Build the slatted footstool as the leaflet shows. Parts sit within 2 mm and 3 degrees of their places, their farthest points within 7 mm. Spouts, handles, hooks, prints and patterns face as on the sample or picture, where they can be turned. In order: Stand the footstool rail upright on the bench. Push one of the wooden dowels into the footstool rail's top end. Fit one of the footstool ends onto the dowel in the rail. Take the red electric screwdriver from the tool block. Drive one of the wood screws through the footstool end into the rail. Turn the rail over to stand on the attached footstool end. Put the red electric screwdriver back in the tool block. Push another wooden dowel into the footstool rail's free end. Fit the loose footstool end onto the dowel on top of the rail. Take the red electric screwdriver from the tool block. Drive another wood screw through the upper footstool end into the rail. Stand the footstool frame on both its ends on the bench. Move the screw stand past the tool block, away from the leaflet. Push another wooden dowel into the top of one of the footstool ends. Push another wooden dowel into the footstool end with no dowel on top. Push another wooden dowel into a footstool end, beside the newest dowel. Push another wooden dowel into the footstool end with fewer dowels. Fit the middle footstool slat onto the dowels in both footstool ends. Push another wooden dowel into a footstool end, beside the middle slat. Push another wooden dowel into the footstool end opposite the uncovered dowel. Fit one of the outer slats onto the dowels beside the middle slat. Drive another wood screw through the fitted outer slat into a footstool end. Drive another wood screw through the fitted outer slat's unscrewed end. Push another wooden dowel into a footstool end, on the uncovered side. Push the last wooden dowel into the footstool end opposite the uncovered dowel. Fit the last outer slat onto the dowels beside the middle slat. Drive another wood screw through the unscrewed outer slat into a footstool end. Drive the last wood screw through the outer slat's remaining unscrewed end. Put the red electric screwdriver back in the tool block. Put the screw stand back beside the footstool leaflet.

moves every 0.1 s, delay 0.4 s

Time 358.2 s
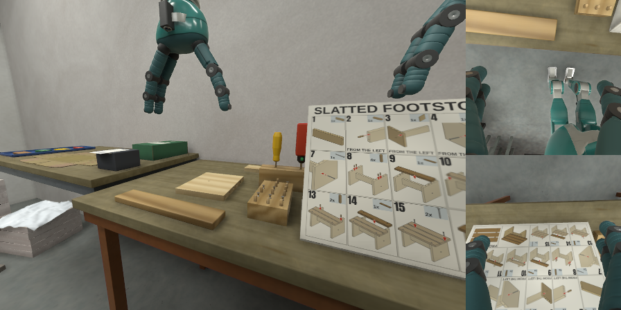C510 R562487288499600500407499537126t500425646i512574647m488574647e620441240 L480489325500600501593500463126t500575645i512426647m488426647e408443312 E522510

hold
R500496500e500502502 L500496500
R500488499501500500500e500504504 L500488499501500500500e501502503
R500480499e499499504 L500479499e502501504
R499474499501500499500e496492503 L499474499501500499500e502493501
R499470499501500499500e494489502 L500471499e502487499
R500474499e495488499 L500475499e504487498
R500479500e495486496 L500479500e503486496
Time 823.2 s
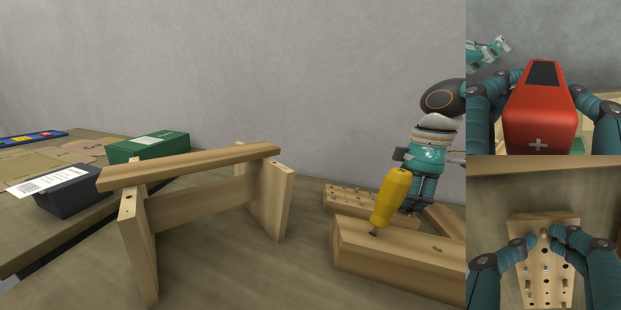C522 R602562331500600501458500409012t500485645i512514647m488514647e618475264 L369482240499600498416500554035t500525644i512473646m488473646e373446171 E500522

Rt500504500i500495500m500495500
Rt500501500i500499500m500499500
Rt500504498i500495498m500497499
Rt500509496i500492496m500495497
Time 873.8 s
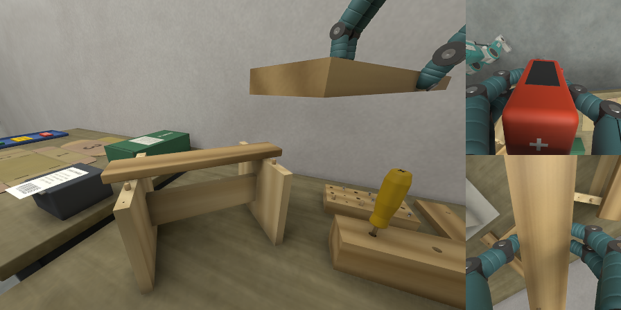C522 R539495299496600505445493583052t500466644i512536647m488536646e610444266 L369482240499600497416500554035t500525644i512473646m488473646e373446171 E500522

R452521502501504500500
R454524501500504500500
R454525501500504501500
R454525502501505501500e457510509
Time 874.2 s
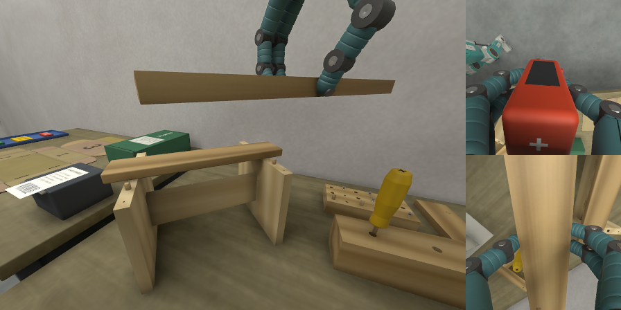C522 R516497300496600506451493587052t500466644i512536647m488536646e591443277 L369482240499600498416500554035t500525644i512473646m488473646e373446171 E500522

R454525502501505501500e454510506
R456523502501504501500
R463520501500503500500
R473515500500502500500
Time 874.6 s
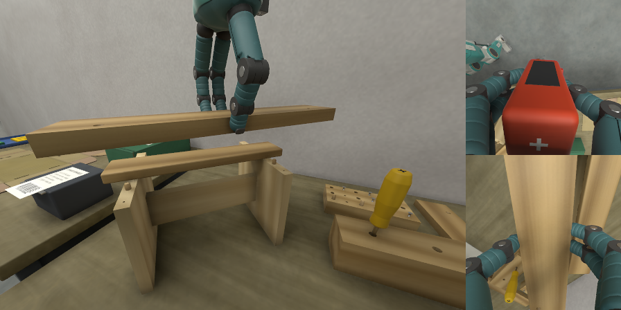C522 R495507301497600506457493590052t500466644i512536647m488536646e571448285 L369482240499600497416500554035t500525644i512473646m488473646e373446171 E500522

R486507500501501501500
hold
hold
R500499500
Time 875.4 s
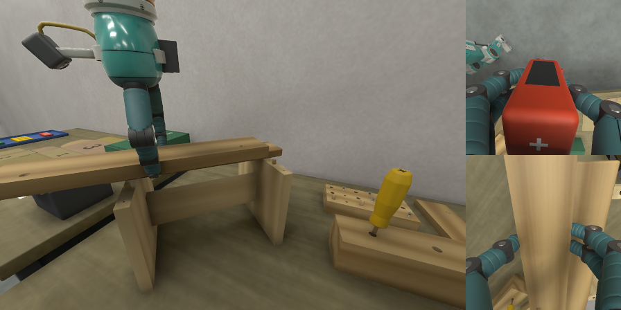C522 R473520301497600507464492593052t500466644i512536647m488536646e549454286 L369482240499600498416500554035t500525644i512473646m488473646e373446171 E500522

R530503509
R532504509499500500500
R530505509499500499500e526500500
R521509506499500499500e517501499
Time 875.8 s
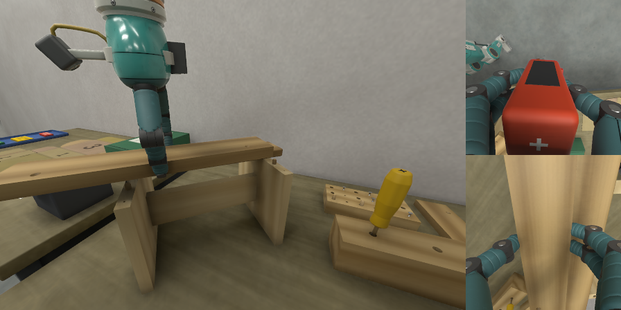C522 R476520302496600508464492593052t500466644i512536647m488536646e552455287 L369482240499600498416500554035t500525644i512473646m488473646e373446171 E500522

R512511503
R504507501
hold
hold
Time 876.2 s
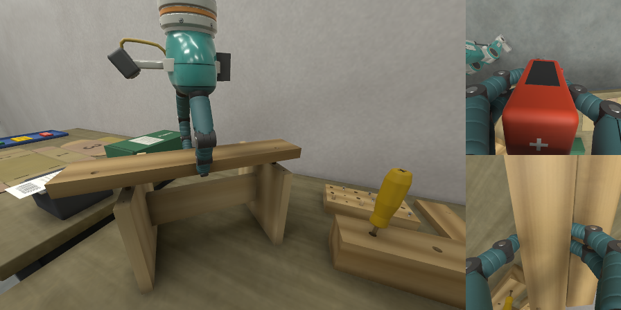C522 R487522306496600506464493593052t500466644i512536647m488536646e564456287 L369482240499600498416500554035t500525644i512473646m488473646e373446171 E500522

hold
hold
R501498501
hold
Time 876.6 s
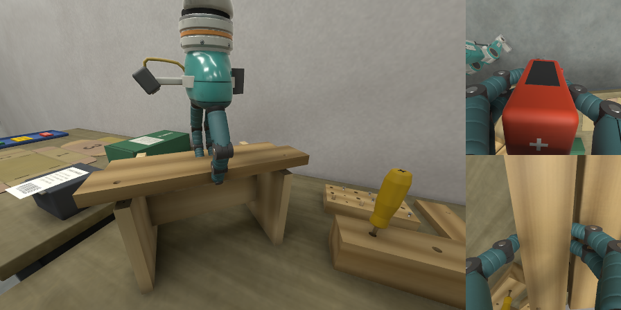C522 R492526307497600506464494593052t500466644i512536647m488536646e566457287 L369482240499600497416500554035t500525644i512473646m488473646e373446171 E500522

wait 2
R500501499500500501500
R500503499t500547477
R500504500
R500504500500499500500
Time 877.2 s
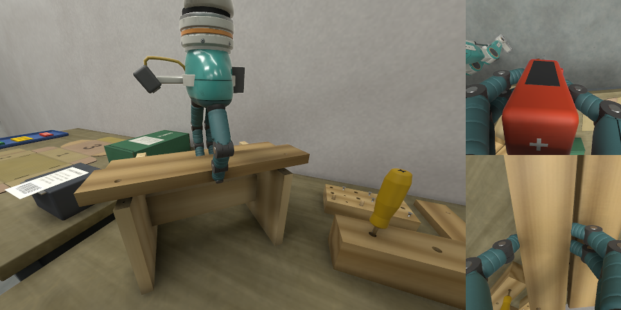C522 R492525308497600506464494593052t500466644i512536647m488536646e566457287 L369482240499600497416500554035t500525644i512473646m488473646e373446171 E500522

R500504500
R500505500
R500505500500500500500
hold
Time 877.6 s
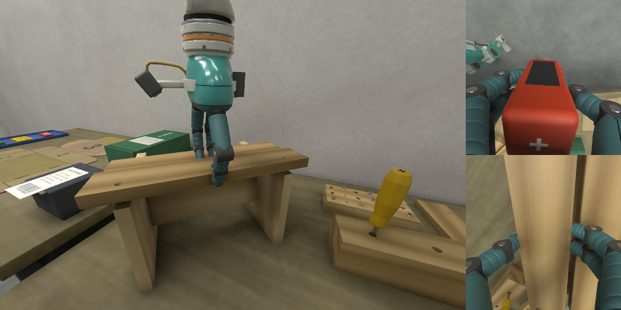C522 R492527307496600506464494593052t500466644i512536647m488536646e567458287 L369482240499600498416500554035t500525644i512473646m488473646e373446171 E500522

hold
hold
R500503499t500527492i500477495m500478495
R500501499t500501500i500499500m500499500
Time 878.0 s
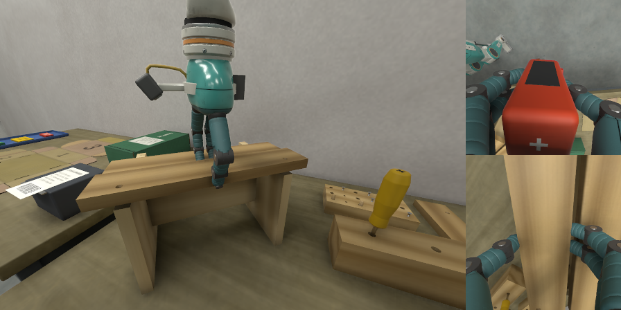C522 R492528308496600507464492593052t500466644i512536646m488536646e567459287 L369483240499600498416500554035t500525644i512473646m488473646e373446171 E500522

Rt500498500i500501500m500501500
R500500498t500497500i500503500m500503500
Rt500497500i500504500m500504500
R501499498i500504500m500504500
Ri500504500
R500499499m500503501
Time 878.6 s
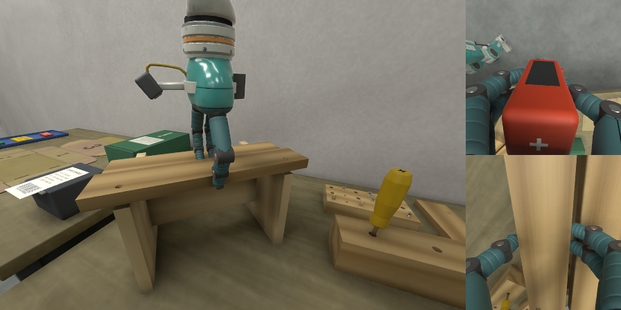C522 R492527307496600507464492593056t500463645i512537646m488536646e567458287 L369482240499600497416500554035t500525644i512473646m488473646e373446171 E500522

hold
Ri500503501m500503501
hold
R500499500m500503500
R500499501
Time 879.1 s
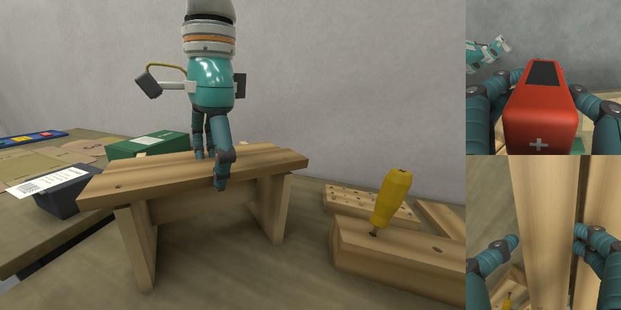C522 R492527307496600505464494593061t500461645i512540646m488540646e567458287 L369482240499600498416500554035t500525644i512473646m488473646e373446171 E500522

R499498501i500502500
hold
R500498501
Rm500500499
Ri500500499m500499500
hold
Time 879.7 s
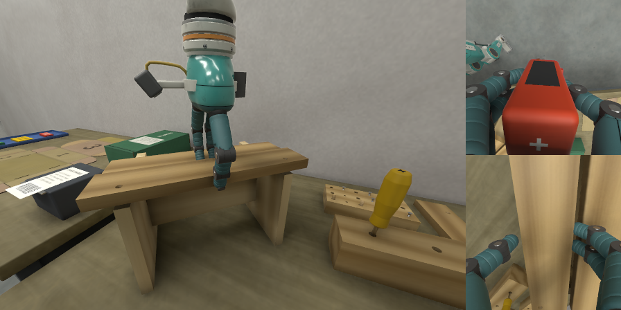C522 R492527307496600506464493593062t500461645i512541647m488541647e567458287 L369482240499600498416500554035t500525644i512473646m488473646e373446171 E500522

R500500500t500499500i500499500m500498500
R500497500t500498500i500498500
R499493500m500499500
R498488500i500499500
R495485498t500499501
R487487492499500499500
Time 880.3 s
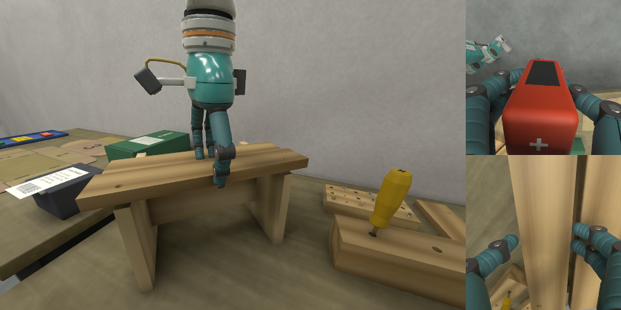C522 R492526307496600506464493593063t500461645i512541646m488541646e567458287 L369482240499600498416500554035t500525644i512473646m488473646e373446171 E500522

R477491486498500499500
R468495481498500499500
R464498477498500498500
R462500476498500498500e460497497
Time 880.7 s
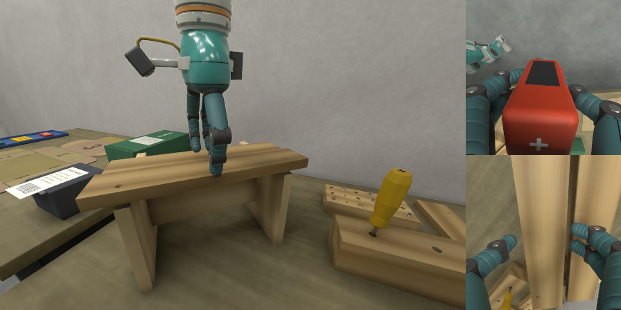C522 R490521306496600506464493593064t500459645i512540646m488540646e566455287 L369482240499600498416500554035t500525644i512473646m488473646e373446171 E500522

R464502477498500499500e462499495
R473508482498500499500e472504496
R483511489
R493509495
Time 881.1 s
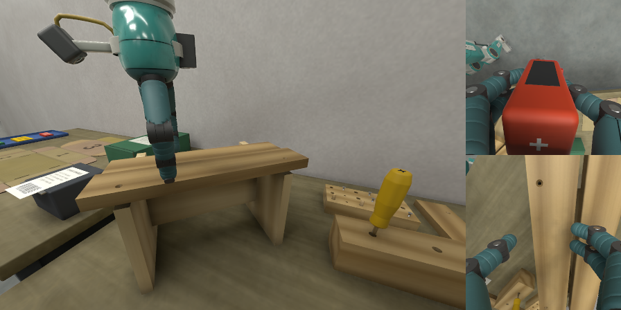C522 R476519297499600502463497593064t500459646i512540646m488540646e554454287 L369482240499600497416500554035t500525644i512473646m488473646e373446171 E500522

hold
R500500500
hold
hold
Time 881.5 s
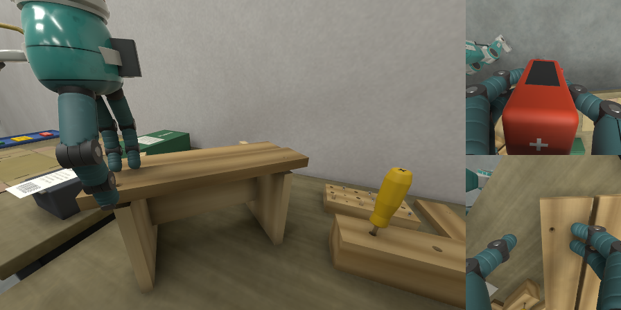C522 R466522291500600500463500593064t500459646i512540646m488540646e541455285 L369482240499600497416500554035t500525644i512473646m488473646e373446171 E500522

hold
R501503500
R501507500
R500510500
R500512500
R500513500
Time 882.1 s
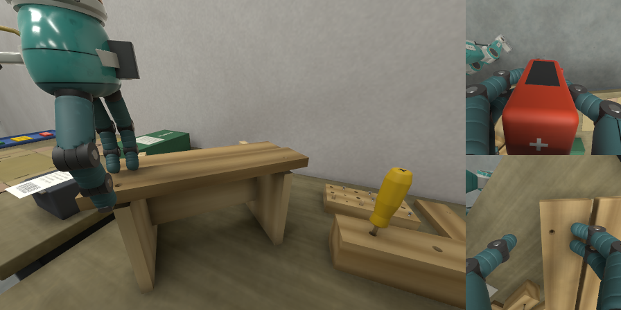C522 R466522291500600500463500593064t500459646i512540646m488540646e541455285 L369482240499600498416500554035t500525644i512473646m488473646e373446171 E500522

R501514499m500501501
R501514499
R501515499i500502502m500502502
R501516499m500503502
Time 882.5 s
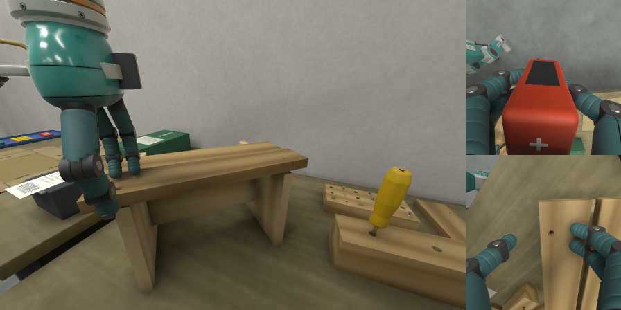C522 R466525291499600501464499593063t500459646i512539646m488539646e541457285 L369482240499600498416500554035t500525644i512473646m488473646e373446171 E500522

R501517498
Ri500504503m500504503
hold
Ri500505503m500505503
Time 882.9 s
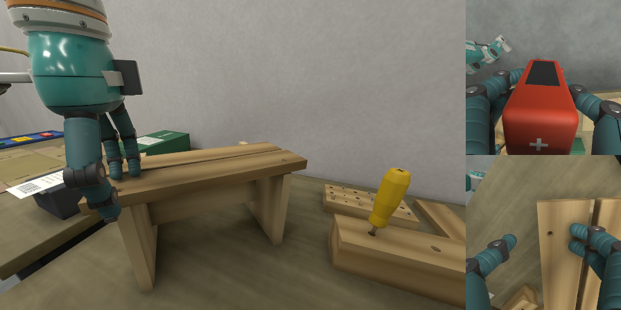C522 R465526292498600504464496593062t500459646i512538645m488538645e541457286 L369482240499600497416500554035t500525644i512473646m488473646e373446172 E500522

R501517499m500505503
Ri500505503
Ri500506503m500506503
hold
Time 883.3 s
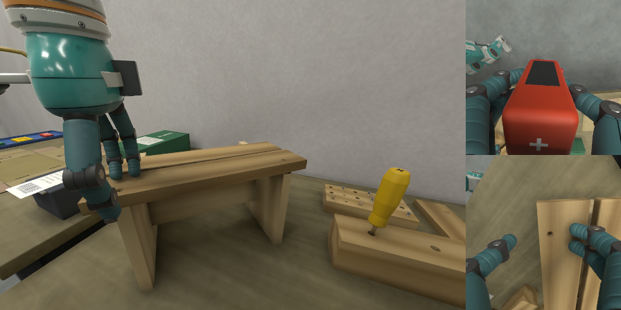C522 R465526292498600505464495593062t500459646i512538645m488538645e541457286 L369482240499600497416500554035t500525644i512473646m488473646e373446172 E500522

R501516499m500507503
R501513498i500507503
R502510498
R501507498i500506502m500506502
R501504500
R500501500
R500499501i500504500
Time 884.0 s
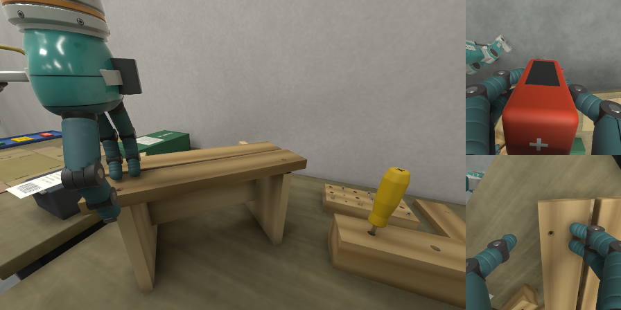C522 R465525291498600505464495593063t500459646i512539647m488539647e541457286 L369482240499600497416500554035t500525644i512473646m488473646e373446172 E500522

R499498503i500502499m500502500
R501494504i500499499m500499499
R505487503i500496498m500496498
R515486506499500500500i500496499m500496498
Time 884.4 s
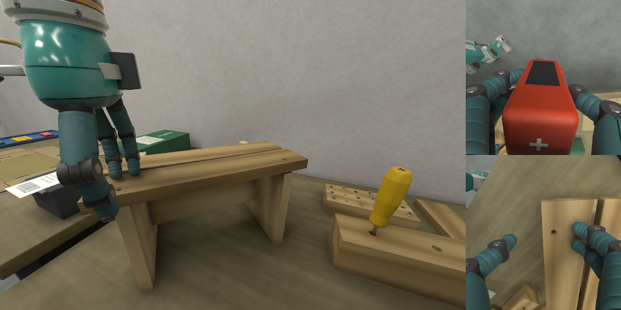C522 R466524290499600502464497593066t500459646i512542648m488543648e541457286 L369482240499600498416500554035t500525644i512473646m488473646e373446171 E500522

R528490511498500499500
R540496515e535496504
R546499517e542497503
R549500518498500499500e544499501
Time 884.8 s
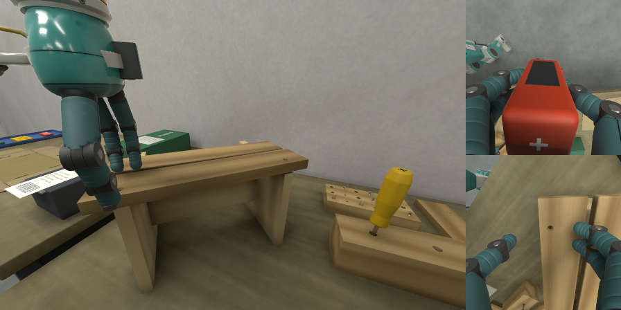C522 R467521291500600501463499593067t500459646i512543648m488543648e542456285 L369482240499600498416500554035t500525644i512473646m488473646e374446171 E500522

R549502518e542502500
R548501518498500499500e541502497
R549501518498500499500e539502495
R548500518e537501493
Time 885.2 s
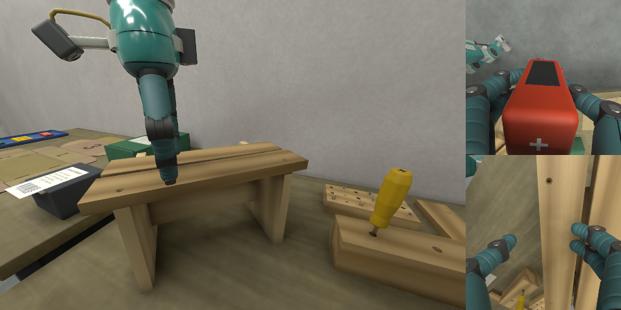C522 R482518297501600500463501593064t500459646i512540647m488540647e556454287 L369482240499600498416500554035t500525644i512473646m488473646e373446171 E500522

R549503518498500499500e536502492
R541506515
R529511510
R515511505
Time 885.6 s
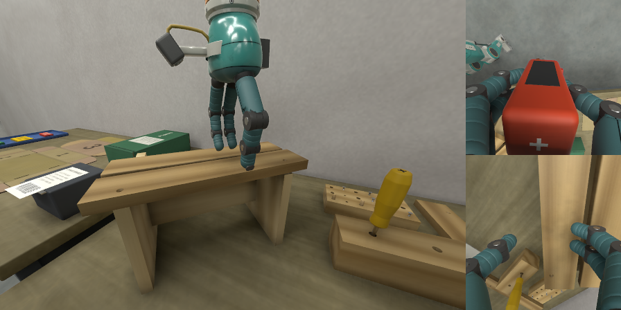C522 R503518305502600497463503593064t500459646i512540647m488540647e574454285 L369482240499600498416500554035t500525644i512473646m488473646e373446171 E500522

R506506502
hold
R500501500
hold
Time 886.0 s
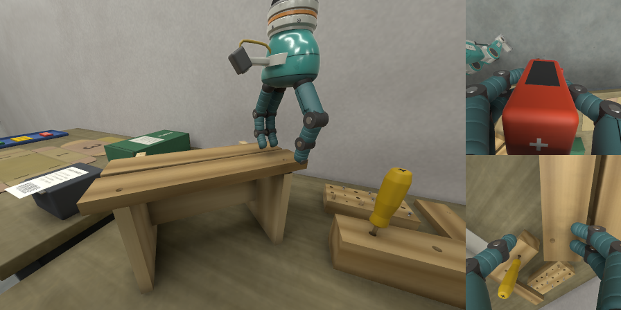C522 R521520312502600495463505593064t500459646i512540647m488540647e587456282 L369482240499600498416500554035t500525644i512473646m488473646e373446171 E500522

hold
R500501500
R500505500
R500510500
R500512500
R500512499
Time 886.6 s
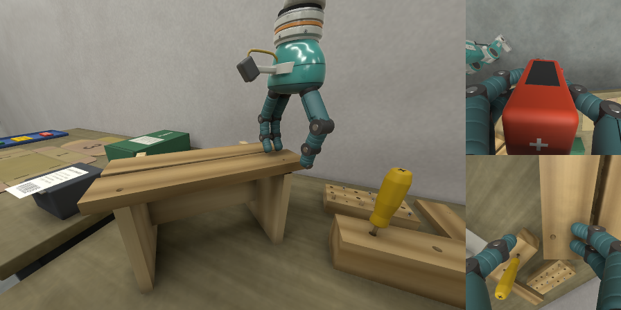C522 R522522312502600495463505593064t500459646i512540647m488540647e588456282 L369482240499600498416500554035t500525644i512473646m488473646e373446171 E500522

R501514499
R501516498498500499500
R501517498i500503501m500502501
R501518497i500504502
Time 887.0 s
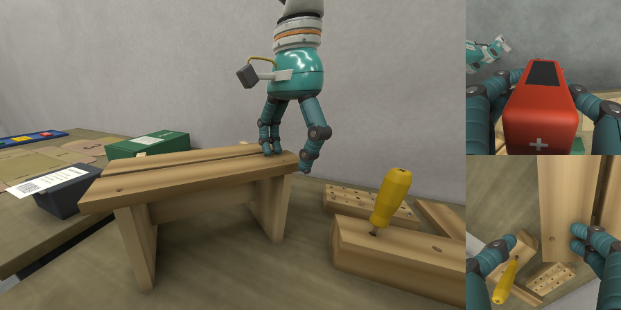C522 R522524313502600496463504593063t500459646i512539646m488539646e588458282 L369482240499600498416500554035t500525644i512473646m488473646e373446171 E500522

R502518497m500504503
R502518497i500506503m500505503
R502519497
Ri500507504m500506503
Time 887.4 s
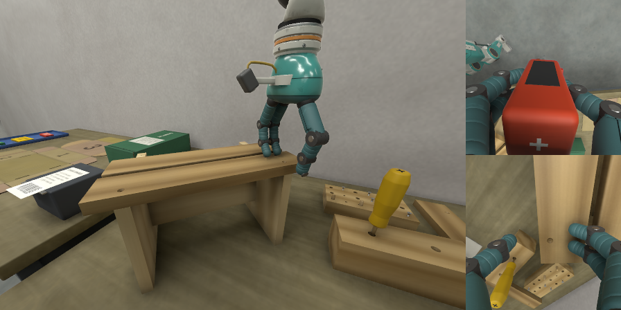C522 R522525314501600499464501593061t500459646i512537645m488537645e589459282 L369483240499600497416500554035t500525644i512473646m488473646e373446172 E500522

Ri500508504m500507504
Ri500509504
Ri500510504m500508503
Rm500509503
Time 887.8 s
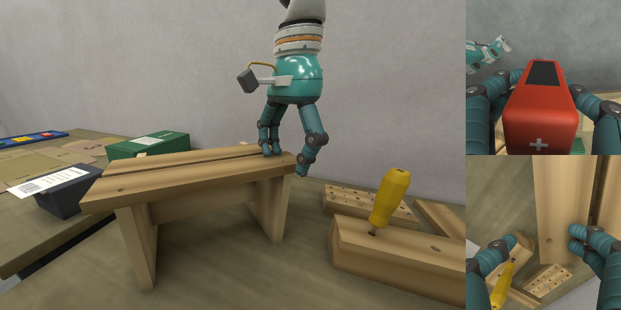C522 R522525314500600500464500593061t500459646i512537645m488537645e589459282 L369483240499600497416500554035t500525644i512473646m488473646e373446172 E500522

Ri500511503
R502517497m500509503
R502514496i500512503m500510502
R501510497i500511502
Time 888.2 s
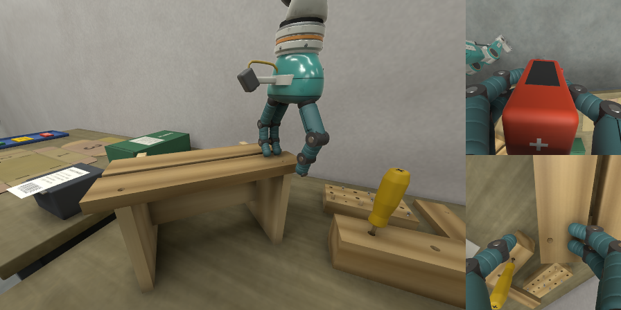C522 R522525314500600501464499593061t500459646i512537646m488537646e590458282 L369483240499600497416500554035t500525644i512473646m488473646e373446172 E500522

R501507498 L502498503
R501504499i500509501 L510498509500502500500
R500501501m500506500 L521499516500505500500
R499501503i500507500 L532499524500507500500
R499500503i500505500m500500499 L540498529500508500500e487496533
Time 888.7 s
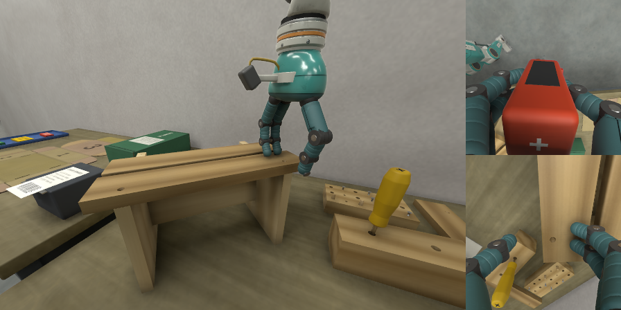C522 R522524313501600500464500593065t500459646i512540648m488541648e590458282 L369482240499600497416500554035t500525644i512473646m488473646e373446172 E500522

R500494502i500502499m500495499 L544499531499509499500e485496541
R503487501i500500499m500493499 L544499531499510499500
R511483499i500495499 L544499531500510500500
R522486497i500493499m500497499 L544500530500509500500
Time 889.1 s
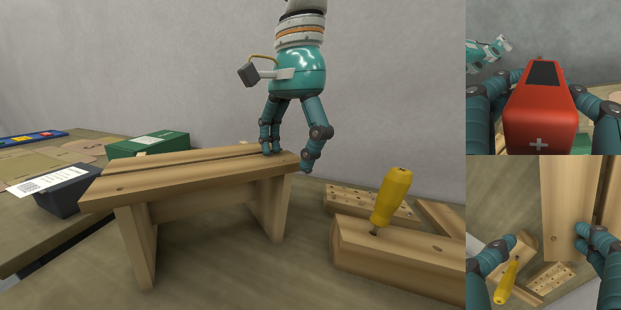C522 R522524312502600497464504593070t500459646i512546648m488547648e589458282 L377482246498600498419500559035t500525644i512473646m488473646e371444177 E500522

R531487495499500500500 L544499530500509499500
R536489494 L544499531499510499500
R533492494 L543499531499510500500
R525494495 L543499531500509500500
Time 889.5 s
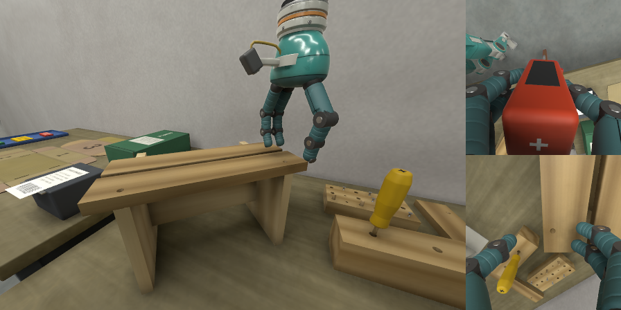C522 R524519313503600496464505593068t500459646i512546647m488541647e590455281 L396482260498600498429500570035t500525644i512473646m488473646e366442196 E500522

R513498497 L544499531500509499500e516498556
R504500499 L543500531500509499500e522498554
L542499531500509500500e526497551
Re499497500 L543499531500510500500
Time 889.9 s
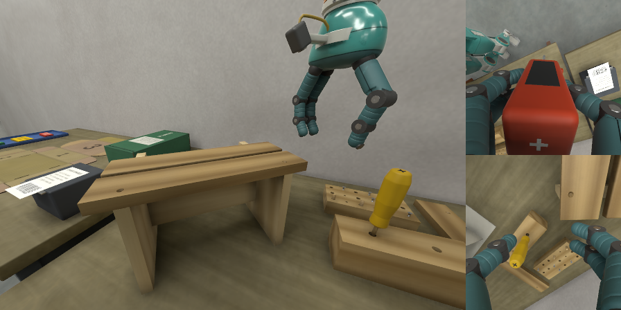C522 R538513311502600495464505593064t500459646i512541647m488540646e602453275 L415481273498600497439501580035t500525644i512473646m488473646e367441222 E500522

L544499531500510500500
L544499530500509499500
L543500530500509499500
L543499531500510500500
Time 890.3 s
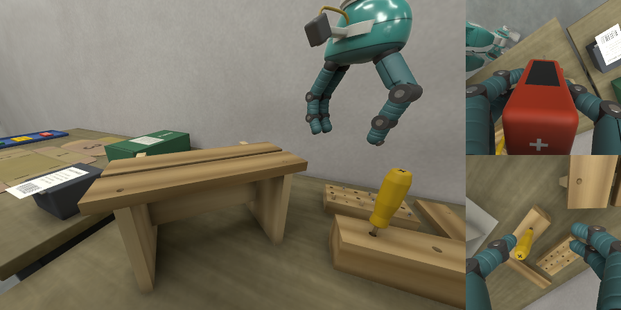C522 R542512310503600495463506593064t500459646i512541647m488540646e604452273 L433481287498600497451501587035t500525644i512473646m488473646e376440246 E500522

L543499531501510500500
L543499530501509500500e543491523
R500501500 L542499530500509499500e545490519
L543498531500509499500e548496519
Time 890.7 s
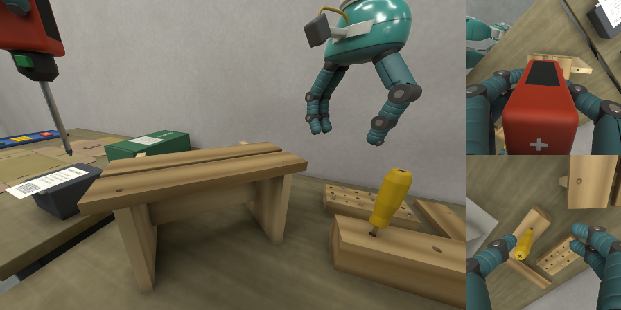C522 R542513310503600495464506593064t500459646i512541647m488540646e604451273 L452480300498600497464502593035t500525644i512473646m488473646e392440265 E500522

L543499531501509500500e551501518
L543500531501509500500e553502515
L544498531501510499500e558501510
L542498530501510499500
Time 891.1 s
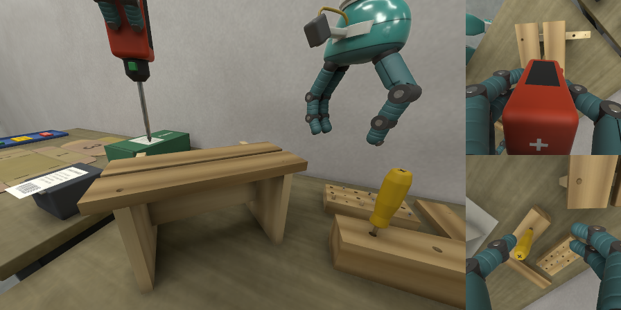C522 R541513310503600495464506593064t500459646i512541647m488540646e604451273 L471480314498600497478502597035t500525644i512473646m488473646e412438276 E500522

L534498525501508500500
L525500519500505500500
L513499511500503500500
L504498504501501500500
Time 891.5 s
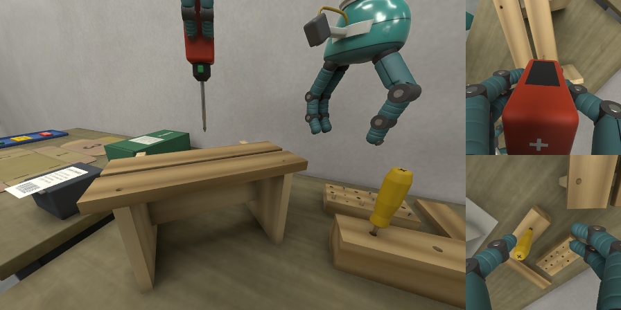C522 R541512310503600495464506593064t500459646i512541647m488540646e604451273 L490479327498600497492503600035t500525644i512473646m488473646e436439283 E500522

L499499500
hold
hold
hold
